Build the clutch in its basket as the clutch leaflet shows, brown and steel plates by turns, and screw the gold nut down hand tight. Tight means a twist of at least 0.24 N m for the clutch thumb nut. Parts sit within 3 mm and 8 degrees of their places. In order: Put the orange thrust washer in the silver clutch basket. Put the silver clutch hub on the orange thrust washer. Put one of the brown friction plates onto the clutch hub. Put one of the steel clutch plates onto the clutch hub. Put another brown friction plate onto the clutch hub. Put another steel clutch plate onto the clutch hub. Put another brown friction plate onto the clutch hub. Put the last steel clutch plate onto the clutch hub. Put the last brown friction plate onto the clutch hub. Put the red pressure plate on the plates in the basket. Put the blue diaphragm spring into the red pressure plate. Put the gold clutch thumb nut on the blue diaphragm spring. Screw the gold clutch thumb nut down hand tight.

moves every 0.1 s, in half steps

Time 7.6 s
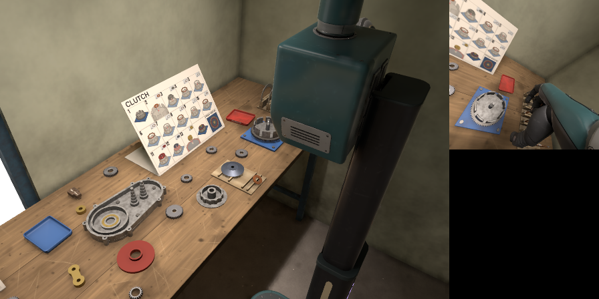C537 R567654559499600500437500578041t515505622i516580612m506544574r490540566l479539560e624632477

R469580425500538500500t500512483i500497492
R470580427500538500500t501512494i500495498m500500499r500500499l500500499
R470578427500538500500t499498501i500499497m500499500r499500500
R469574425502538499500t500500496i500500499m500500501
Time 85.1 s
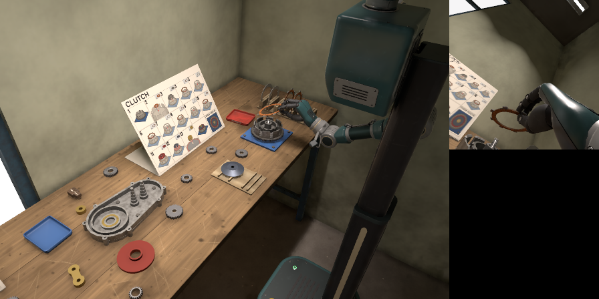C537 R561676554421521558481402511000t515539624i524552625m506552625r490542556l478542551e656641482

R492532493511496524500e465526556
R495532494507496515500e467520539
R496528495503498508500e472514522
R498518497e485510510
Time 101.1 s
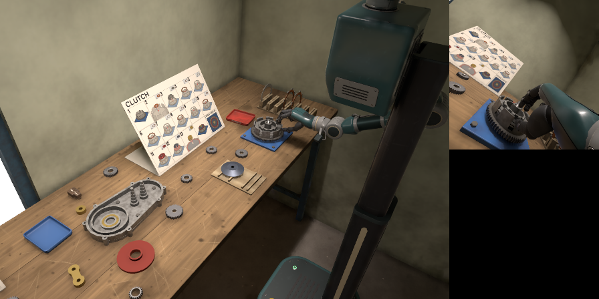C537 R563694551441571538440430539023t515528624i523566626m506566625r490541565l478540559e667635488

R496520501485500474500r500499501
R497518500486500478500r500500501l501499500
R497512500489500483500
R497502500490500485500
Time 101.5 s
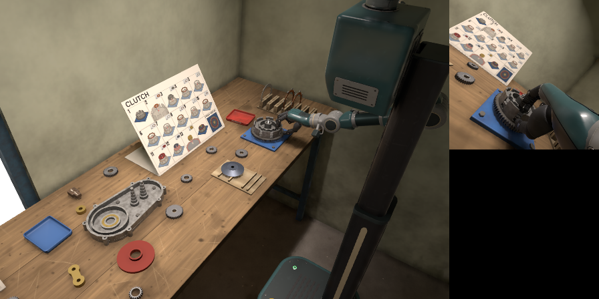C537 R563698551452582531431443545023t515528624i523566626m506566625r490540566l479539559e666635487

R497482502489500483500
R498464507487502480500t500502500i500497500m500497500
R494450525483502475500m500499500
R492444545481502469500t500507499i500495499m500497499r500500499l500501499
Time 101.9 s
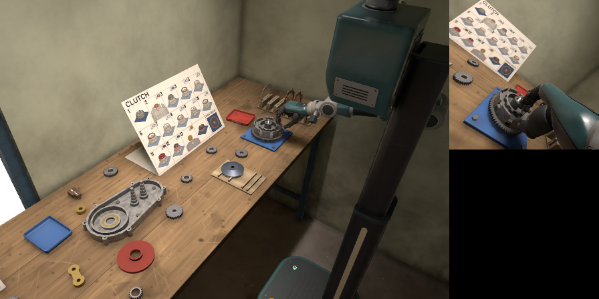C537 R563690555467592522424460551019t516530624i523563626m506564625r490540566l479539559e666636487

R489450570480502468500t499500500i500498499m500499500r500499500l500501500
R489460587478502469500t500504499i500497499m500497499r500500499e468520612
R488466595478502469500t500499501i500501501m500500501r500500501l500500501e460512628
R489470590481502469500t500503500i500499500m500499500r500501500e454502630
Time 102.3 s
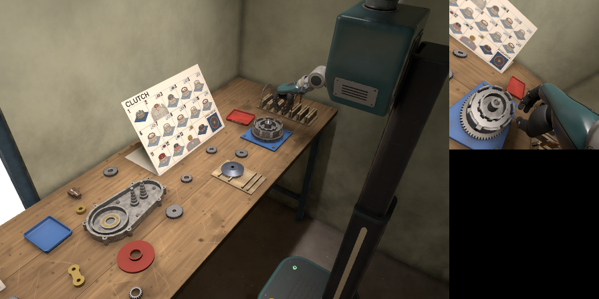C537 R562682572488599507418486556015t515532624i523561625m506562625r490540566l479539559e659639508

R491474573485504474500t500507498i500497499m500497499r500500498l500500498e458492609
R494480553488502481500t500499500i500501500m501500500r499500500l500499500e466490580
R497488525494502489500m500501501r500500501e481492543
R499496506m500502501l500500501e494498518
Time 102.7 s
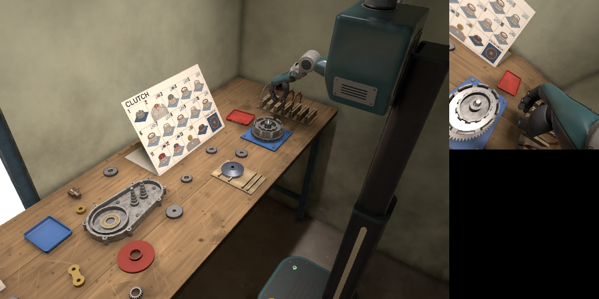C537 R561679582500600500418500558014t515533624i523562625m506562625r490540566l478539559e652638525

R502500496500500500500e500500503
hold
hold
hold
hold
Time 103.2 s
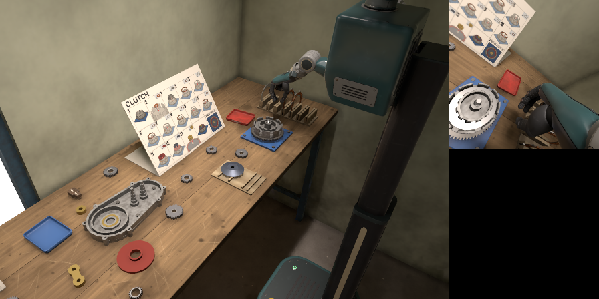C537 R562679582500600500418500558016t515532624i523562625m506562625r490541566l478539559e652638525

hold
R501498494
hold
hold
hold
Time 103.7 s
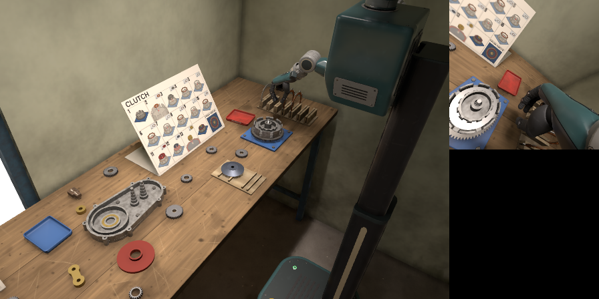C537 R562679581500600500418500557016t515532624i523562625m506562625r490541566l478539559e652638525

R513496510506500495500
R530494522513500490500
R548490536522500486500
R561488546526500482500
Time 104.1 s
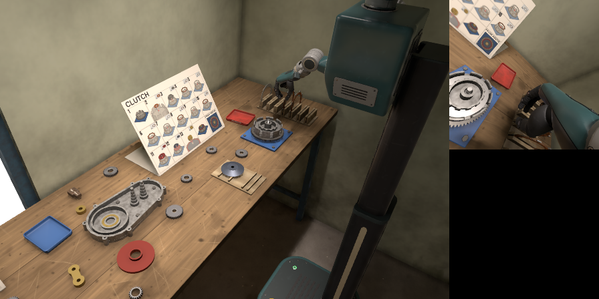C537 R569678588507599511418500558016t515532624i523562625m506562625r490541566l478539559e655636525

R566486552528500481500
R564490549528500481500
R554500539523498484500
R539512528517498489500
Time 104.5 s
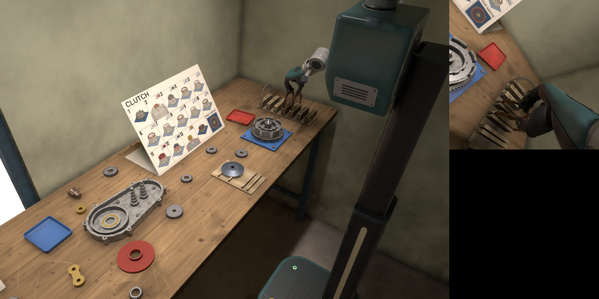C537 R582677598519594528418500557016t515532624i523562625m506562625r490541566l478539559e662632525

R521524514509500493500
R508534504
R499530498
R499524498
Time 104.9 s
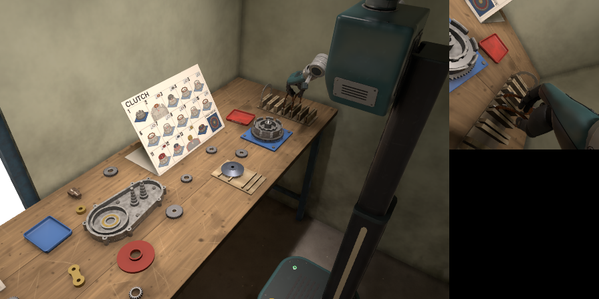C537 R584683600521593531418500557016t515532624i523562625m506562625r490541566l478539559e661633524

R499512498
hold
hold
Rt500502500i500497500m500497500
Rt500504500i500495500m500495500
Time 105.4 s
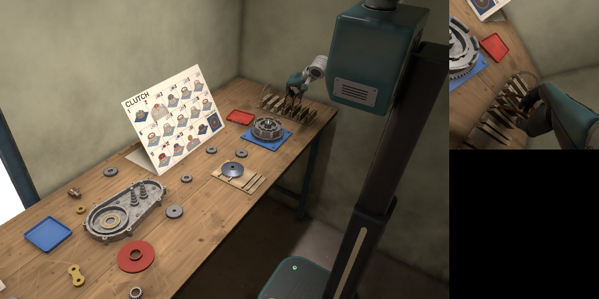C537 R584684600521593531418500557014t515532624i523561626m506561626r490541566l478539559e661633523

Rt500504500i500495500m500495500
Rt500504500i500494500m500494500
Rt500504500i500494500m500494500
Ri500494500m500494500
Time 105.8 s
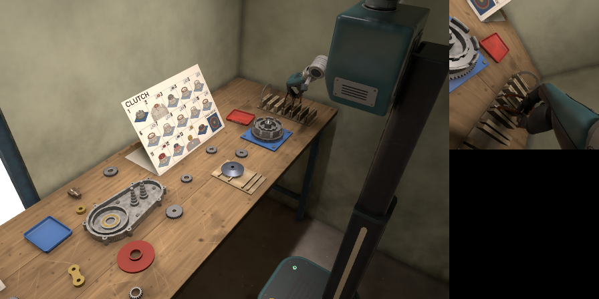C537 R584684600521593531418500557002t515537624i524554626m506554626r490541566l478539559e661633523

Rt500504500
Rt500501500i500497499m500498499
Rt500507498i499496498m499496498r500500498l501500499
Rt501512495i498493497m499494496r500500497l501500497
